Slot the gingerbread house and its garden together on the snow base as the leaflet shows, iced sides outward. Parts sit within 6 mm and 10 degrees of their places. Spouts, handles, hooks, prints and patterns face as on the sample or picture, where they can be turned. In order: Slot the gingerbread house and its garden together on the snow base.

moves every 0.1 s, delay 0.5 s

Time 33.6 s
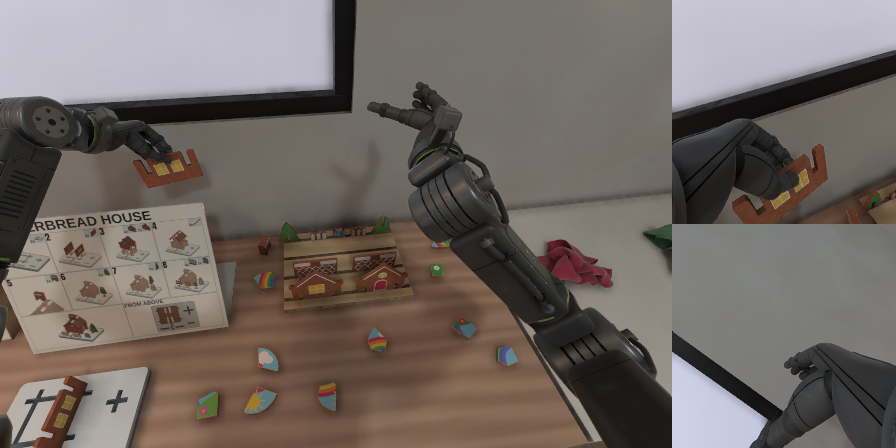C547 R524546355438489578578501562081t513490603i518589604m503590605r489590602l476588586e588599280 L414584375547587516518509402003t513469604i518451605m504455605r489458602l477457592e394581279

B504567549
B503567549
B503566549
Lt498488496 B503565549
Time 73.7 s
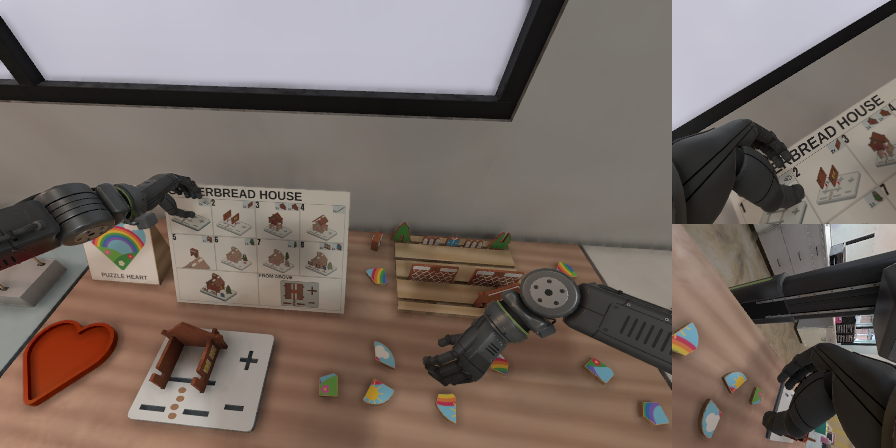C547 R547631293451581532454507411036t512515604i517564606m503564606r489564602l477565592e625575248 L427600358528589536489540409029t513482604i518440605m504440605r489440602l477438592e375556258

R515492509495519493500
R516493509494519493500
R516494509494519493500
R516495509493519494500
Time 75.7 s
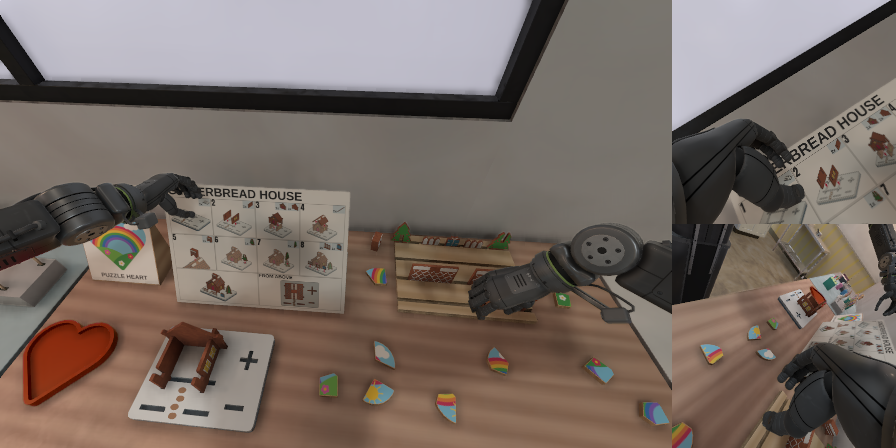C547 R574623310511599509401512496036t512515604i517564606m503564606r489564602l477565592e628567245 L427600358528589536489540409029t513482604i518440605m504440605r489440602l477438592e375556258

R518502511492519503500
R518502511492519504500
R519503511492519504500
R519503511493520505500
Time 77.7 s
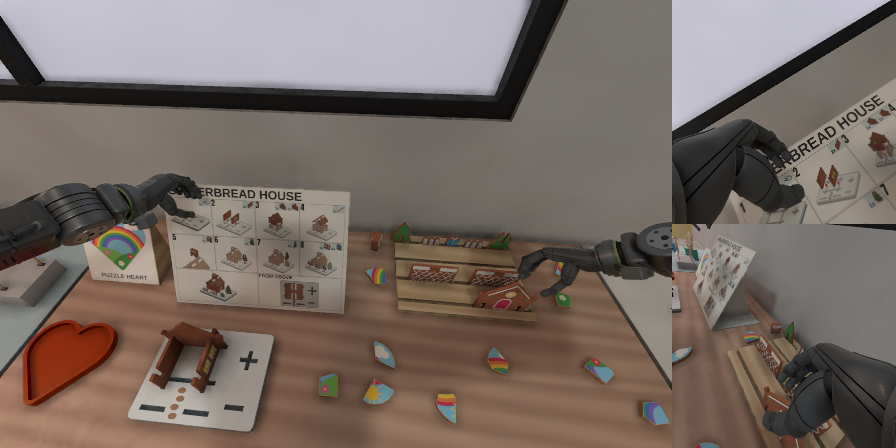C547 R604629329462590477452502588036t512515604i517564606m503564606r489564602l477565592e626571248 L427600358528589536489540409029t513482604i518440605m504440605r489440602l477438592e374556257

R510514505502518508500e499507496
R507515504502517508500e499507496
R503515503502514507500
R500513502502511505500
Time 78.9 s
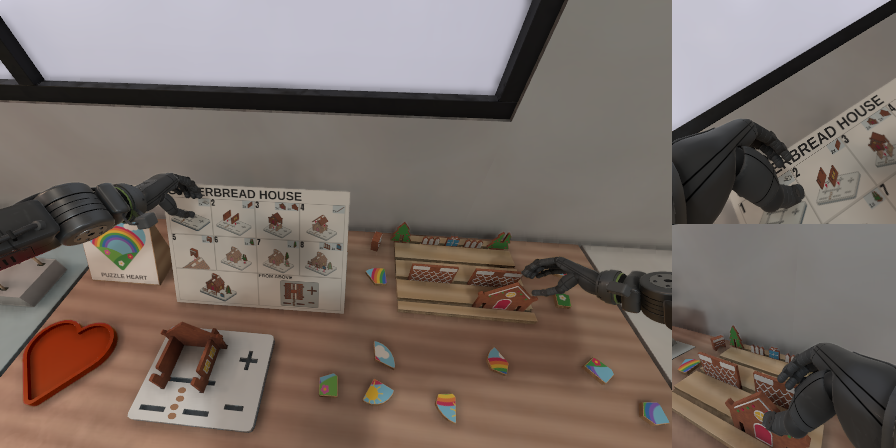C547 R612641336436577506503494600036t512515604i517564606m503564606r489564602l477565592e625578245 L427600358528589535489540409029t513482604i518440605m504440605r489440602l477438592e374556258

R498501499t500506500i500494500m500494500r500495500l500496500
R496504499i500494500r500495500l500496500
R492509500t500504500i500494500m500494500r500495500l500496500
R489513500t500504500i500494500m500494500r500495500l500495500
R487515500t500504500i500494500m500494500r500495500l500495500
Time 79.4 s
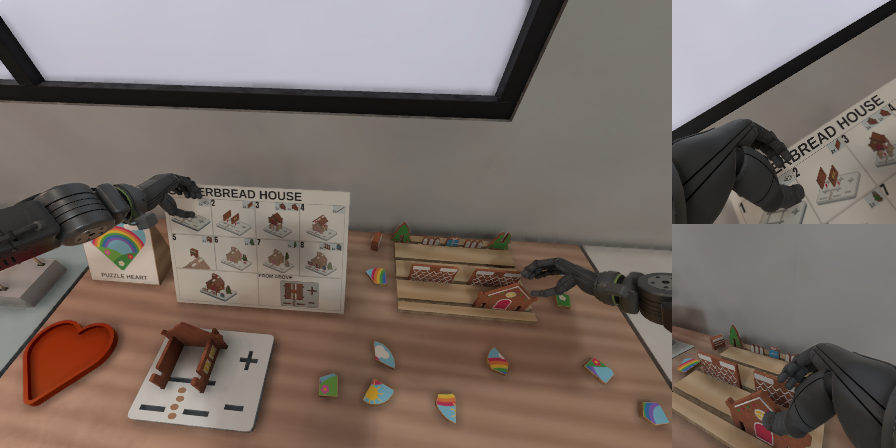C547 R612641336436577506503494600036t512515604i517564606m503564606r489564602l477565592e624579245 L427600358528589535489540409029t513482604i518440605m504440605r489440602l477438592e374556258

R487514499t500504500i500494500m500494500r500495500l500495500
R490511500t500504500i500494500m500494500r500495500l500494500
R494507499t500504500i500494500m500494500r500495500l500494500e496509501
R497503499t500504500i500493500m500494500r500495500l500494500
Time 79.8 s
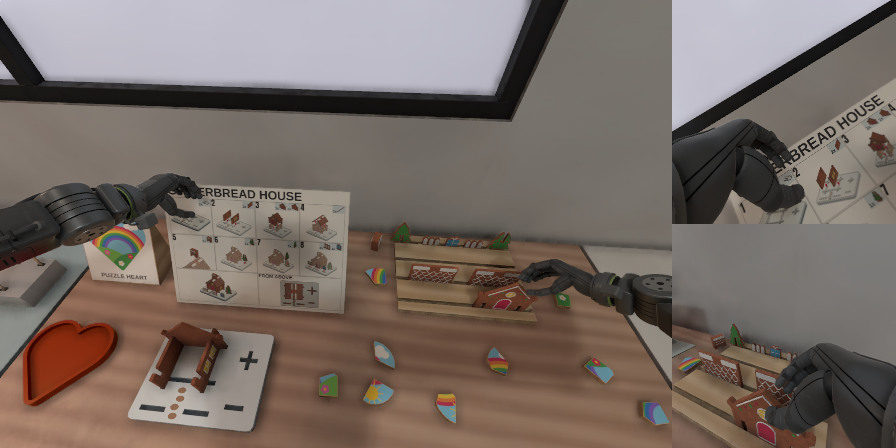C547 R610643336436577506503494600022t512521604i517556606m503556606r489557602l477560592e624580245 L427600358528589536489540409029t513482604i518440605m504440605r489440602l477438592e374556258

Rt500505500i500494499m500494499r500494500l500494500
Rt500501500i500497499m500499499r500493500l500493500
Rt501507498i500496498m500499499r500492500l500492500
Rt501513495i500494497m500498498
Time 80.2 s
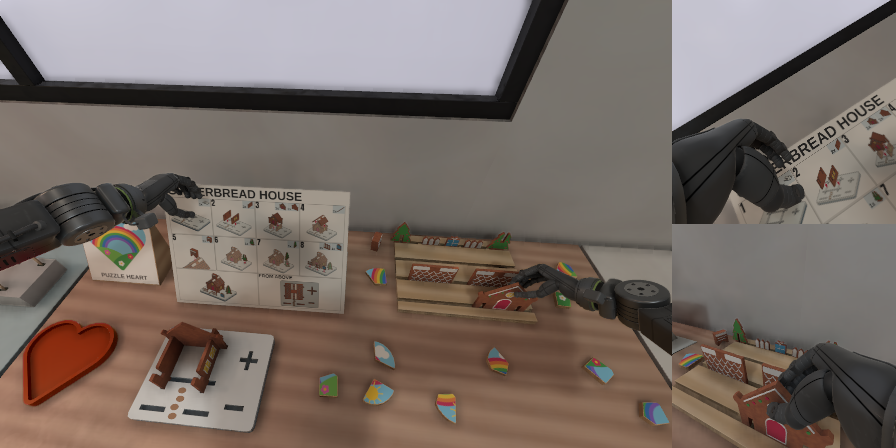C547 R606648336436577506503494600010t513526604i517549606m503549606r489551602l477553592e623582246 L427600358528589535489540409029t513482604i518440605m504440605r489440602l477438592e375556258

Rt501515495i499492497m501497498r501497499
Rt501514495r501495498
hold
R500498499i500493497r501496498
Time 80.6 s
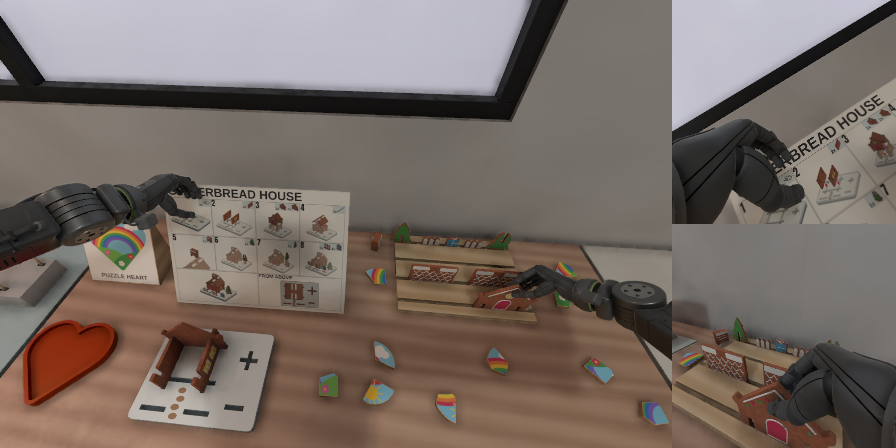C547 R606648336436577506503494600005t513527605i518545606m503545605r489544603l476545592e622584246 L427601358528589536489540409029t513482604i518440605m504440605r489440602l477438592e375556258

R500495499r501495498
R500490499
R500484499
R499478498
R500474498
R500476499
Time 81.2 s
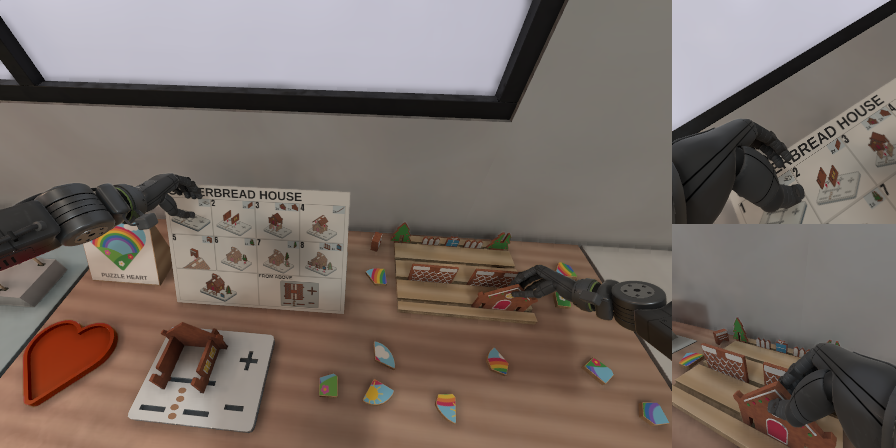C547 R606648336436577506503494600003t513528604i517544606m504544604r489542603l476541592e622584246 L427601358528589535489540409029t513482604i518440605m504440605r489440602l477438592e375556257

R500481499
hold
R500495499
R500498499500500501500t499513496i499491497m499499500
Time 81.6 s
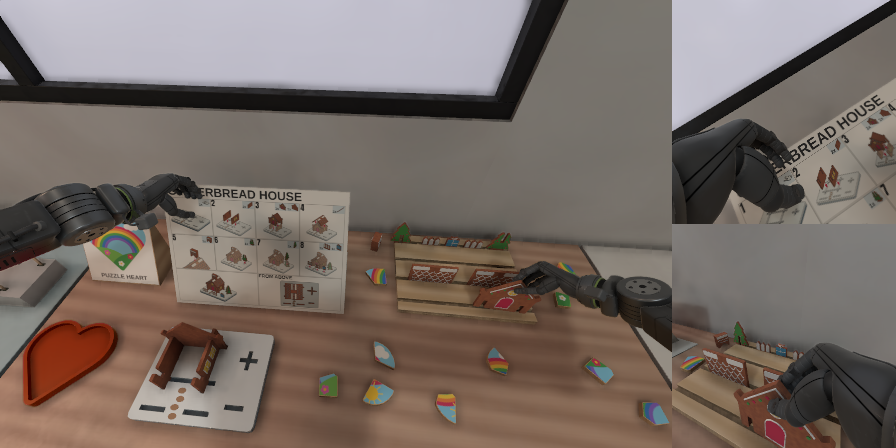C547 R606644336436577506503494600003t514529604i518545606m504544604r489540603l476541592e623581244 L427601358528589535489540409029t513482604i518440605m504440605r489440602l477438592e374556257

hold
hold
hold
B494506500
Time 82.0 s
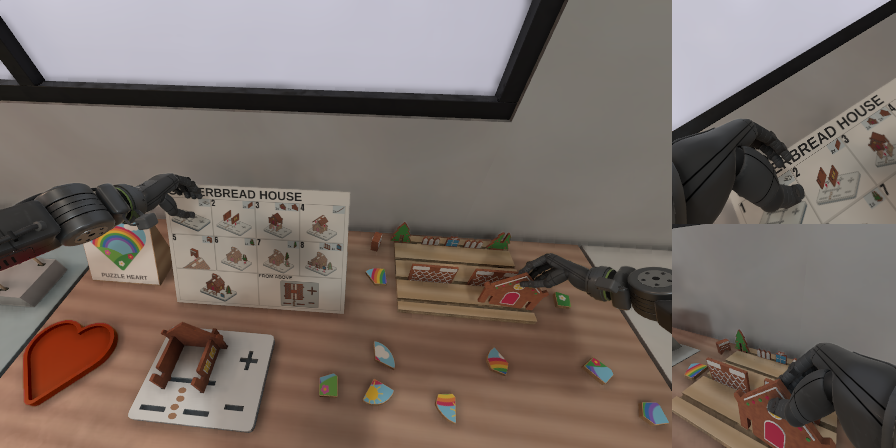C547 R606638336436577506503494600003t514529604i518545606m504544604r489540603l476541592e625577243 L427601358528589536489540409029t513482604i518440605m504440605r489440602l477438592e375556258

B485515500
B474526500
B465534500
R494495495 B459540501
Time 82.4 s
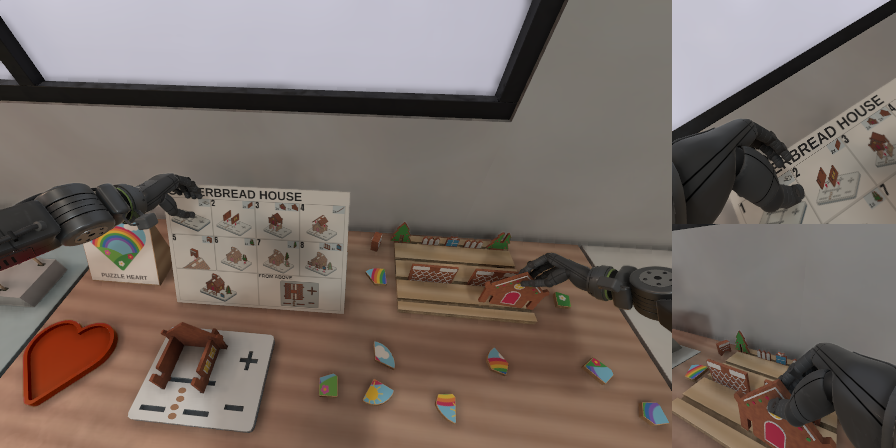C547 R606637336436576506503495600003t514529604i518545606m503544605r489540603l476541592e625577243 L427601358528589535489540409029t513482604i518440605m504440605r489440602l477438592e374556258

B456543501
B458542501
B462537500
B470530500
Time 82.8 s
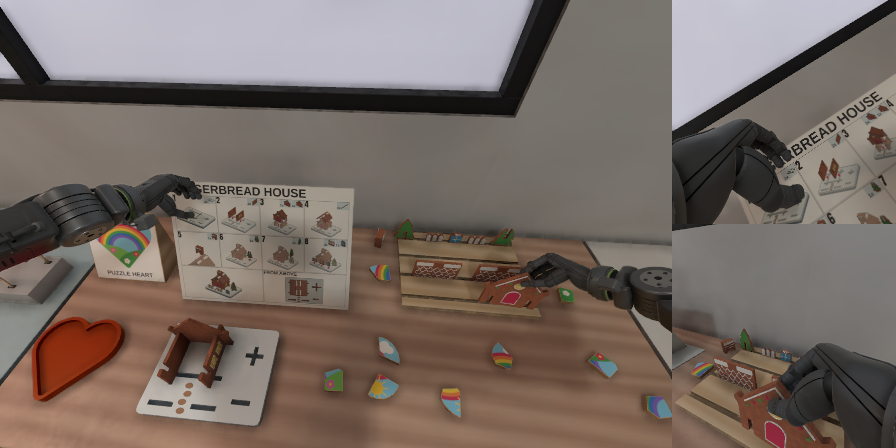C547 R605638335435576506503495600003t514528605i518545606m503544605r489540603l476541592e623577240 L426601357528589535489539409029t513482604i518440605m504440605r489440602l477438592e372556255

Rt498513495r502496498 B479520500
B490510500
hold
hold
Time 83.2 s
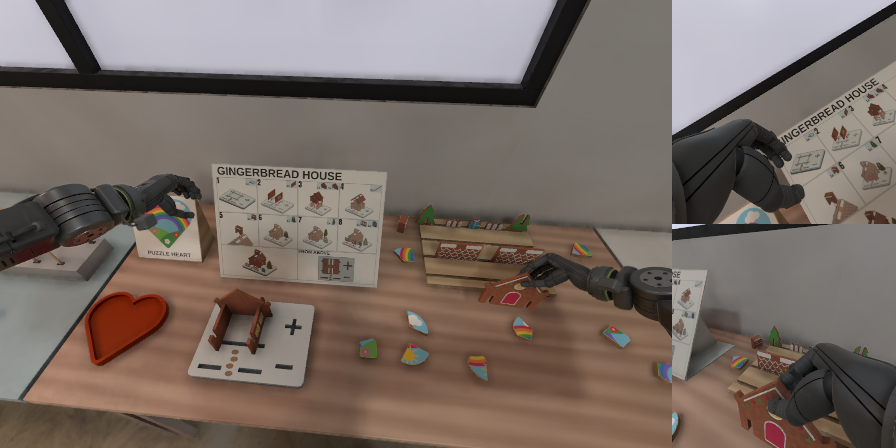C547 R606637337436577506503494600003t514528605i518545606m503544605r489540603l476541592e626578244 L427600358529589536489540409029t513482604i518440605m504440605r489440602l477438592e375556258

hold
hold
hold
hold
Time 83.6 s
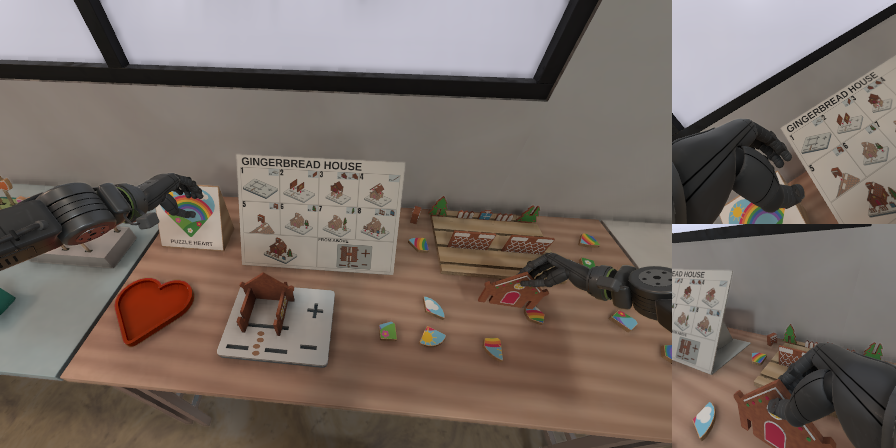C547 R607637337436577506503494600003t513529604i518545606m503544605r490540603l476541592e627578245 L428601359529589536489540409029t513482604i518440605m504440605r489440602l477438592e377556259

hold
hold
hold
hold
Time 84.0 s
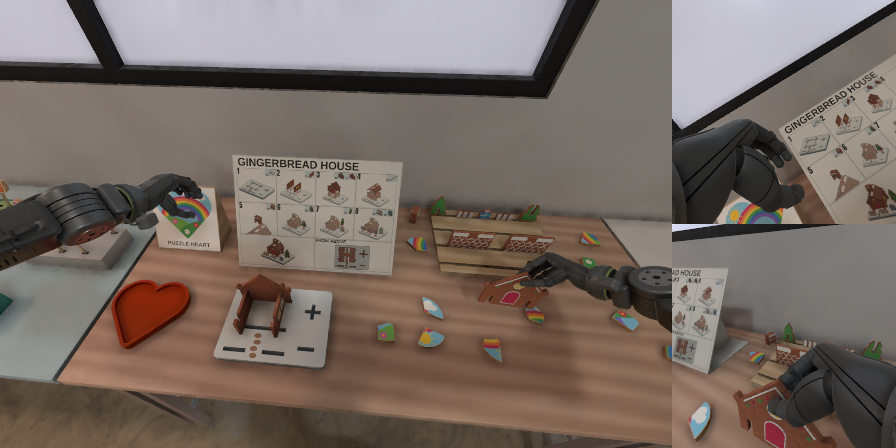C547 R605638336436576506503495600003t513529604i518545606m503544605r490540603l476541592e624577242 L427601358528589535489540409029t513482604i518440605m504440605r489440602l477438592e374556257

hold
hold
R498497498
R497496499
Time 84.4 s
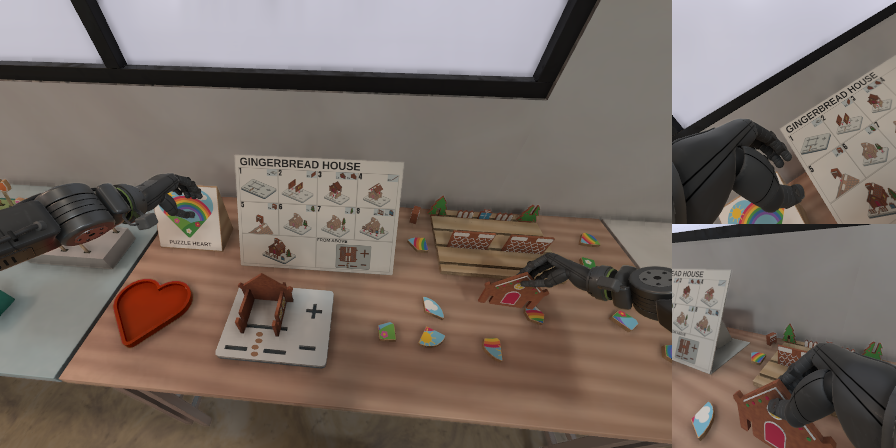C547 R606637337436576506503495600003t513529604i518545606m503544605r490540603l476541592e625578243 L427601358529589536489540409029t513482604i518440605m504440605r489440602l477438592e375556258

R491494499
R484492498
R473490497501499500500
R463488495
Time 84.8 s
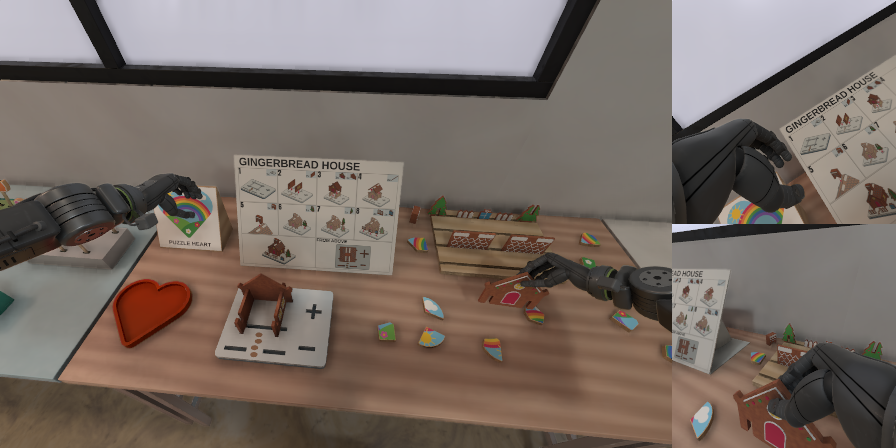C547 R606637336436576506503495600003t513529604i518545606m503544605r490540603l476541592e625577243 L427601358528589536489540409029t513482604i518440605m504440605r489440602l477438592e374556258

R453489495
R449490494501499500500
R451492495
R455492495
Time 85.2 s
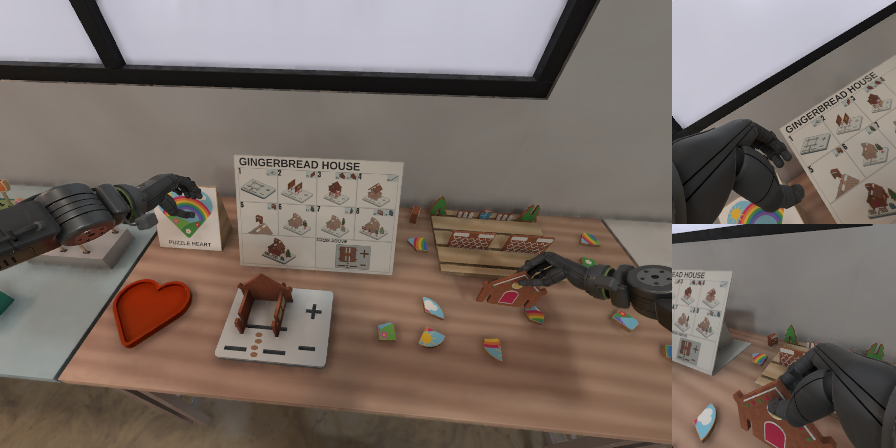C547 R603636336436576506503495600003t513529604i518545606m503544605r490540603l476541592e626576242 L427601358528589535489540409029t513482604i518440605m504440605r489440602l477438592e374556257

R460494496501499501500
R464494496
R469495496
R472496496e499494511
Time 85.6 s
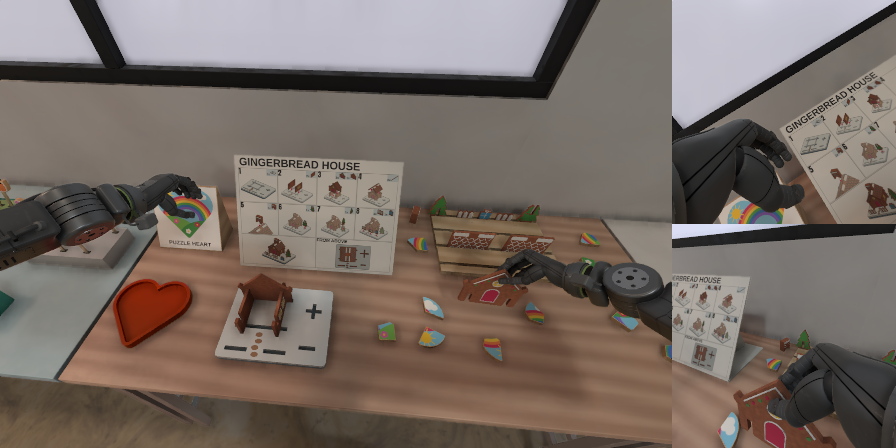C547 R589633335436577506502494600003t513529604i518545606m503544605r490540603l476541592e627574241 L427601358528589536489540409029t513482604i518440605m504440605r489440602l477438592e375556258

R473496497501499500500e498496512
R472496497e498499510
R471496496
R470497496
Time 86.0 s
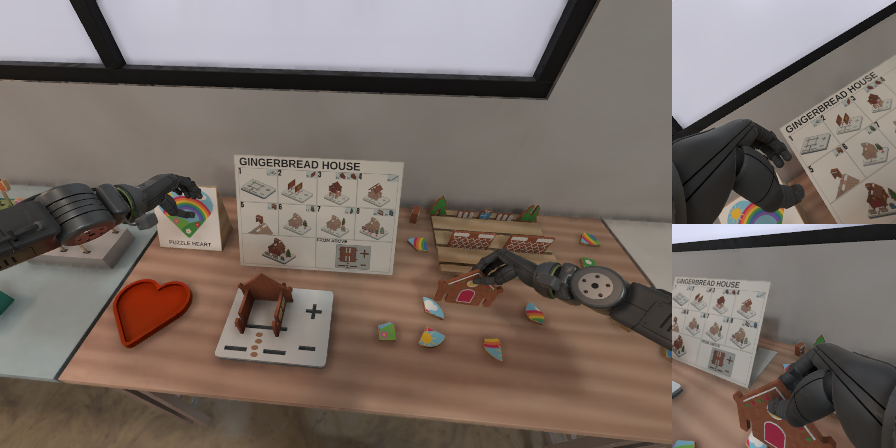C547 R575631334436576506501493600003t513529604i518545606m503544605r490540603l476541592e627572243 L427601358528589535489540409029t513482604i518440605m504440605r489440602l477438592e375556258

R469497496500499500500
R466496496m501500500r501495497
R461496496
R456495495501500500500
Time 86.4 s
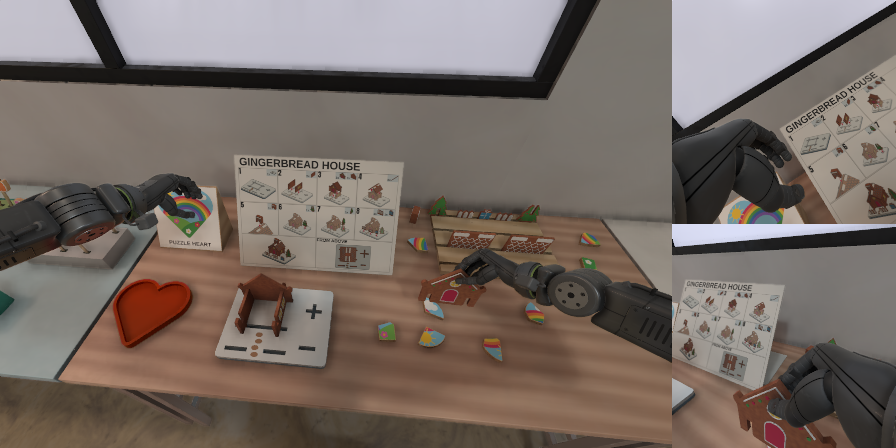C547 R565630333436576506500492600003t513529604i518545606m503544605r490540603l476541592e626571246 L427601358528589536489540409029t513482604i518440605m504440605r489440602l477438592e375556258

R451495495
R446495494502499500500r500497498
R444495494
R443495494e472531523
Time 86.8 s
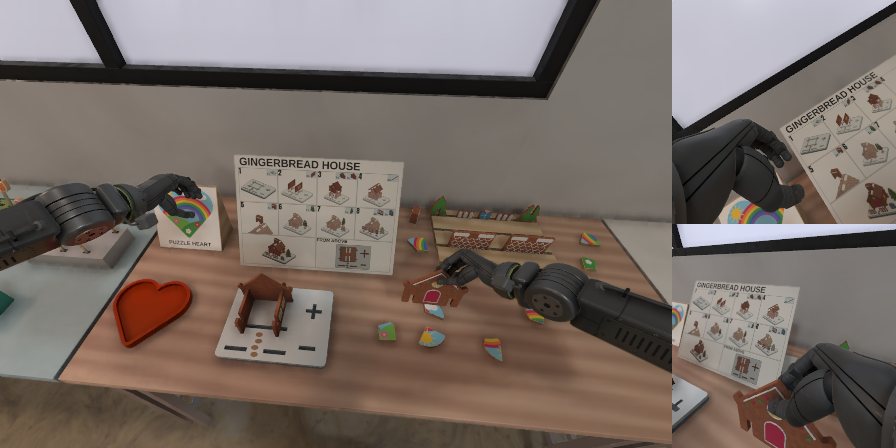C547 R554629332436577506499492600003t513529604i518545606m503544605r490540603l476541592e625575249 L427601358528589535489540409029t513482604i518440605m504440605r489440602l477438592e375556258

R443495494501499500500e469530524
R444495494501499500500e466529524
R444496494e463528524
R444496494501499500500e460526524
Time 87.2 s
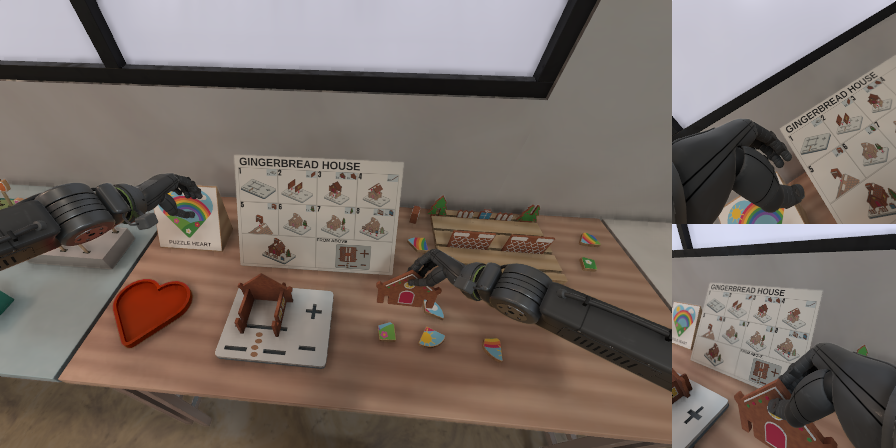C547 R538627331436577506499491600004t513529604i518545606m504544605r490540602l476541592e620584253 L427601358528589535489540409029t513482604i518440605m504440605r489440602l477438592e375556258

R444496493501499500500e458525523
R444496493502499500500e455523521
R444497493e453520520
R445497494501499500500
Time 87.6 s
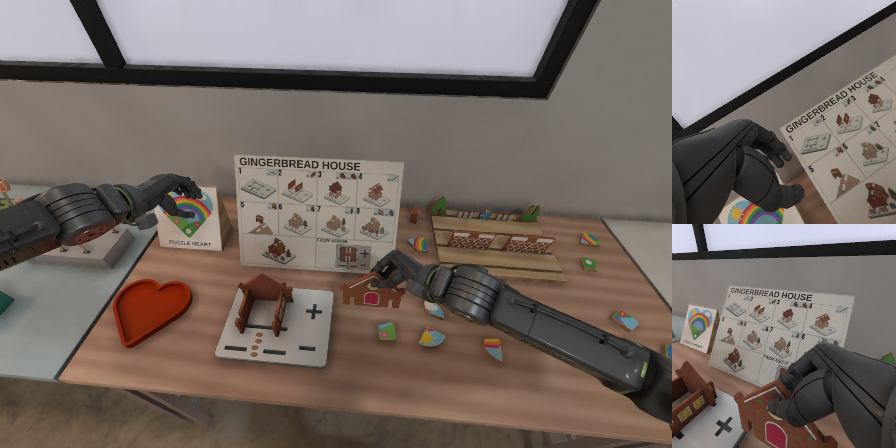C547 R519626329436577506498490599004t513529604i518545606m504544605r489540602l476541592e610595260 L427601358528589535489540409029t513482604i518440605m504440605r489440602l477438592e375556257

R445497494501499501500
R445498494501499501500
R446499494501499500500
R447500494501499500500e450507511
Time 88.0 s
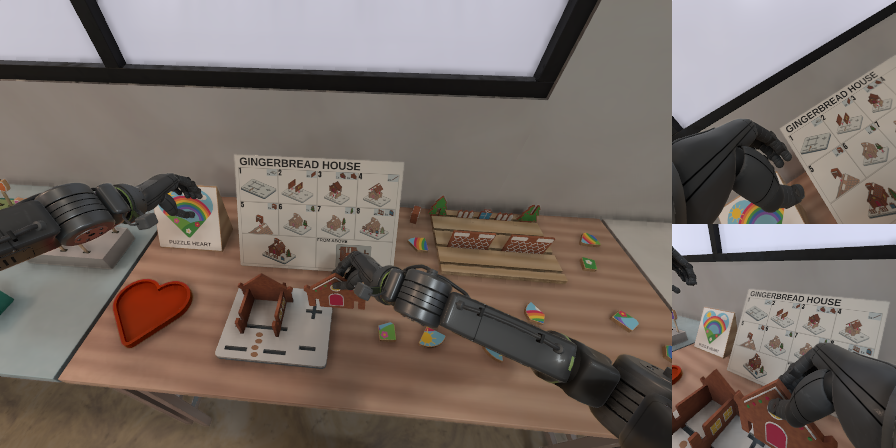C547 R499625328436577506497489599004t513529604i518545606m504544605r489540602l476541592e596604268 L427601358528589535489540409029t513482604i518440605m504440605r489440602l477438592e375556257

R450502494501499500500e454504509
R456504494
R467507495501499500500
R478509496
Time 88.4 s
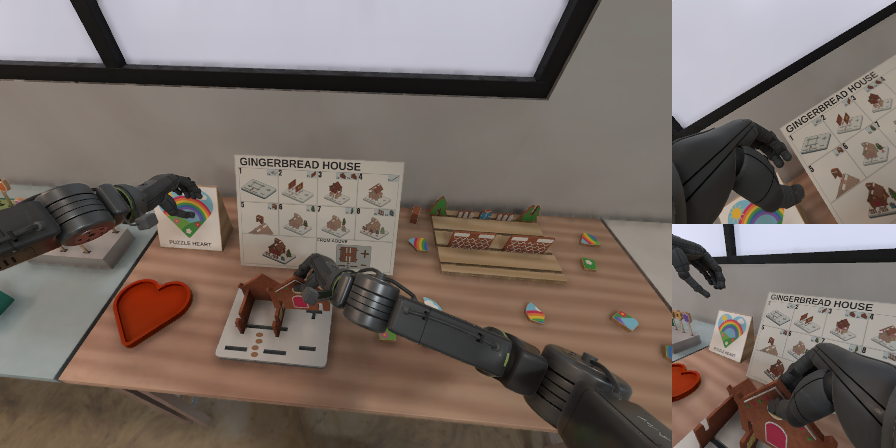C547 R480625326436576506496488599004t513529604i518545606m504544605r489540602l476541592e579610274 L427601358528589535489540409029t513482604i518440605m504440605r489440602l477438592e375556257

R488509498
R495507498
R500504499
hold
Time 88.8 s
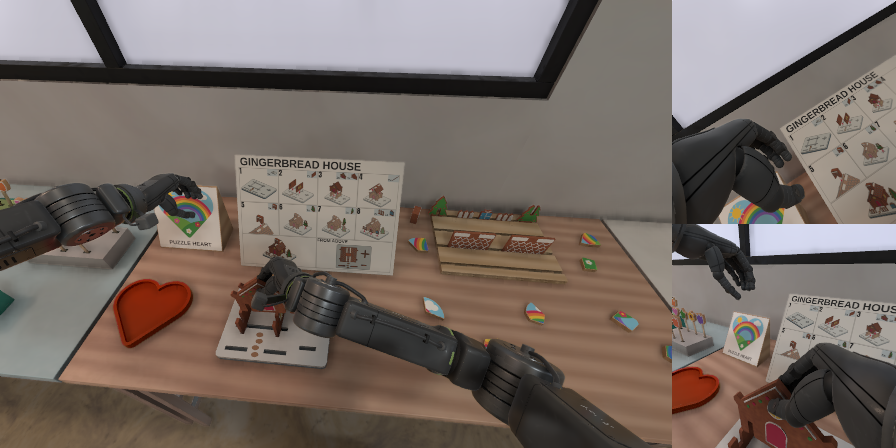C547 R462626325436577506494487599004t513529604i518545606m504544605r489540602l476541592e563612277 L428601358529589535489540409029t513482604i518440605m504440605r489440602l477438592e375556257

hold
hold
hold
hold
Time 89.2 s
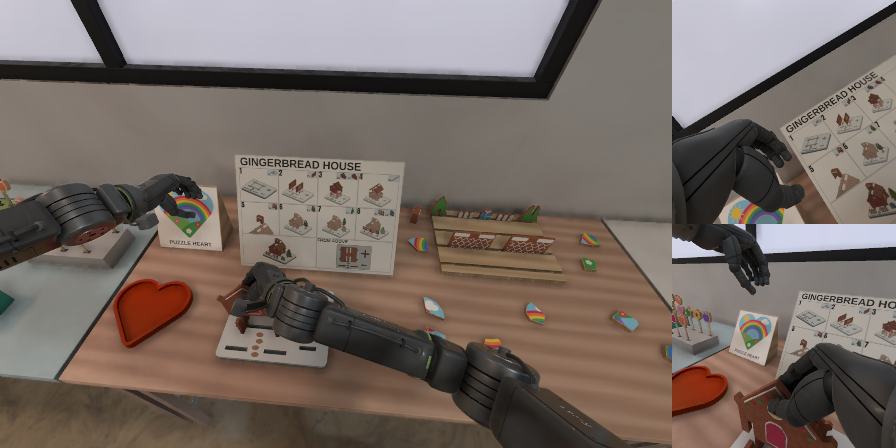C547 R456629324436577506494487599004t513529604i518545606m504544605r489540602l476541592e557613276 L428601358529589535489540409029t513482604i518440605m504440605r489440602l477438592e375556258

R502499499
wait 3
R502500498501501501500
R502503498501502502500
R502508498501502502500
R503513499501502502500
R502518499500502502500
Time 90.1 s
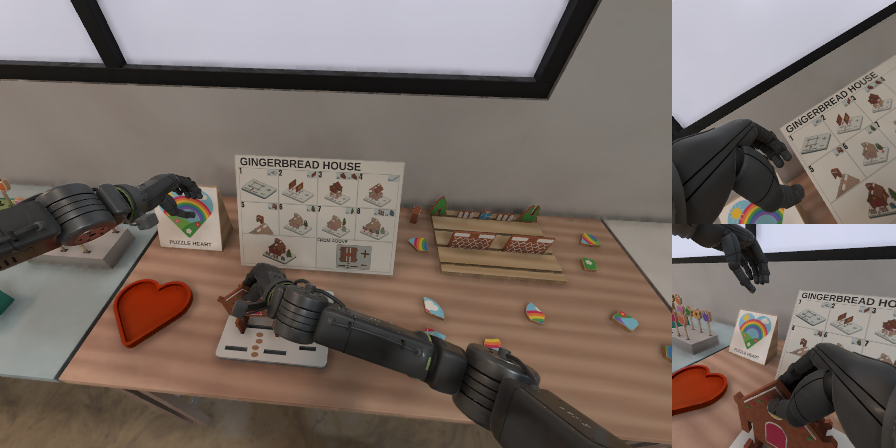C547 R456629324436577506494487599004t513529604i518545606m504544605r489540602l476541592e557614276 L428601358529589535489540409029t513482604i518440605m504440605r489440602l477438592e375556257

R502519499
R501516499e500503496
R501511499
R501506499
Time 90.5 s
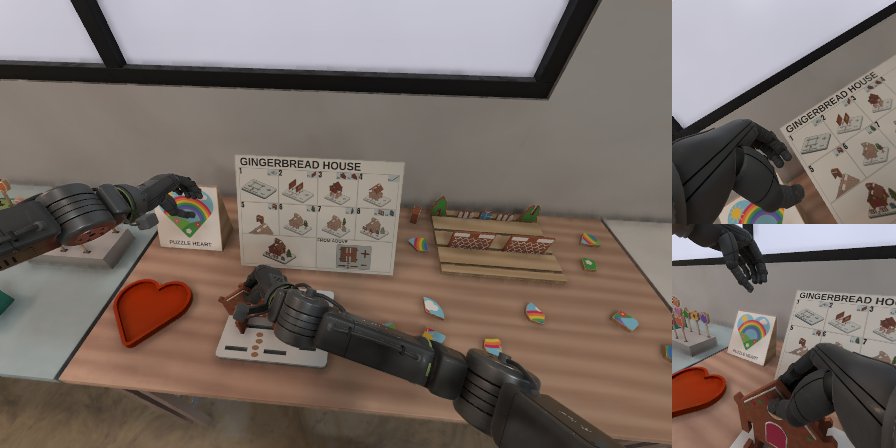C547 R456631324435575508496485599004t513529604i518545606m504544605r489540602l476541592e557615274 L428601358529589535489540409029t513482604i518440605m504440605r489440602l477438592e375556257

hold
hold
hold
hold
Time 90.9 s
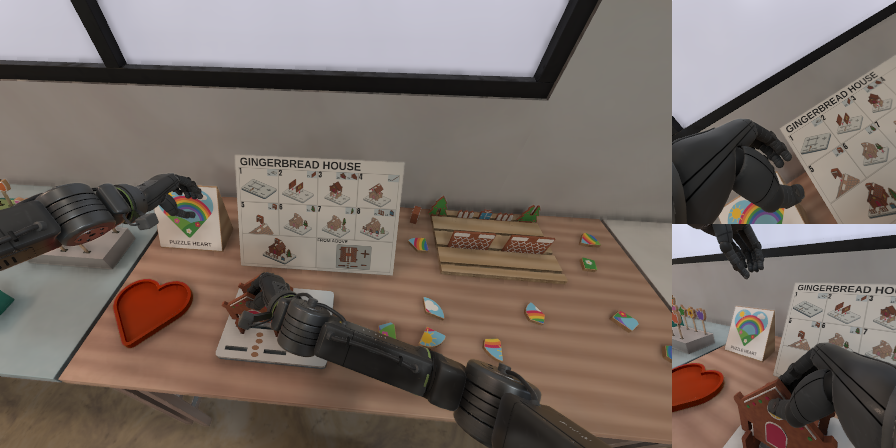C547 R457637324434574509497486599004t513529604i518545606m504544605r489540602l476541592e557617271 L428601358529589535489540409029t513482604i518440605m504440605r489440602l477438592e375556258

R501501499
R501503499500499500500
R501505499
R501505499
R501506499
R501506498
